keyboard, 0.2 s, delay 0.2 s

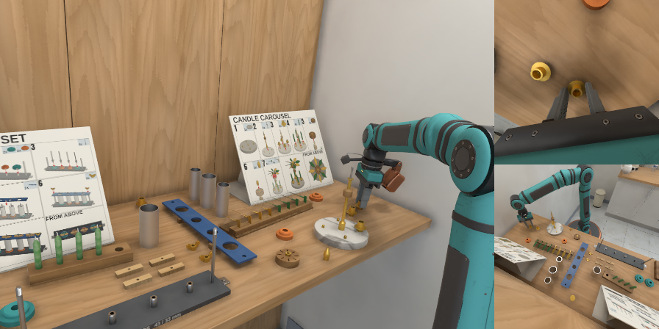R 424 490 1159, -7 100 0, -3 0 100, 32. Camera 517, 3 32 95, 100 -8 0

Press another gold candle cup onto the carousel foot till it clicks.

> x32
